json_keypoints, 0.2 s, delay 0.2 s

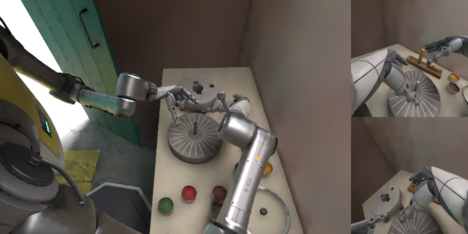R 627 -92 937, 8 79 -60, 98 -16 -8, 104, tips 9 -10 133, 25 112 135, 7 113 135, -11 113 131. L 519 -23 904, 23 -63 -74, -94 -34 -1, 73, tips 9 10 133, 16 -112 134, 7 -47 80, -11 -43 71. Base. Camera 209 -418 1504, 34 52 -78, 81 -58 -4
{"right": {"points": [617.4, -186.8, 1009.6, 566.2, -81.4, 942.5, 687.8, -101.6, 932.0], "thumb": [8.8, -10.0, 133.1], "index": [24.9, 112.3, 134.9], "middle": [6.5, 112.7, 135.3], "ring": [-11.4, 113.1, 131.3]}, "left": {"points": [491.3, 52.1, 993.2, 475.6, -38.5, 903.2, 563.0, -7.4, 904.5], "thumb": [8.8, 9.7, 133.1], "index": [16.2, -111.6, 134.4], "middle": [6.5, -47.0, 80.2], "ring": [-10.9, -43.2, 70.9]}, "base": [0.0, 0.0, 0.000]}

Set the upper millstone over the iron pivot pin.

{"right": {"points": [665.6, -112.1, 957.6, 609.2, -12.5, 886.1, 732.0, -25.4, 878.3], "thumb": [8.8, -9.9, 133.1], "index": [24.9, 112.2, 134.9], "ring": [-11.4, 113.0, 131.4]}, "left": {"points": [491.5, 52.6, 992.9, 475.3, -38.3, 903.2, 563.4, -7.1, 904.4], "thumb": [8.3, 10.2, 133.1], "index": [16.3, -111.8, 134.8], "middle": [6.2, -47.0, 79.7], "ring": [-11.0, -43.1, 70.9]}, "base": [0.1, 0.0, 0.000]}
